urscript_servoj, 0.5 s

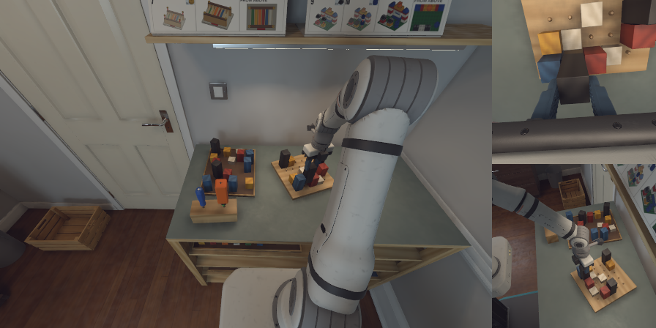R joints 14 29 106 0 44 -34, 562 -128 162, 1 0 -100, 33 -95 0, 36. Torso joints 583. Base. Camera 4 151 755, 69 1 -72, 1 -100 0
servoj([0.2518, 0.5138, 1.8508, 0.0064, 0.7673, -0.5878])
rq_move(171)
set_torso([0.583])
set_base([0.000, 0.000, 0.0000])

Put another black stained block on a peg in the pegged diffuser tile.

servoj([0.2519, 0.5758, 1.8711, 0.0069, 0.6838, -0.5886])
rq_move(190)
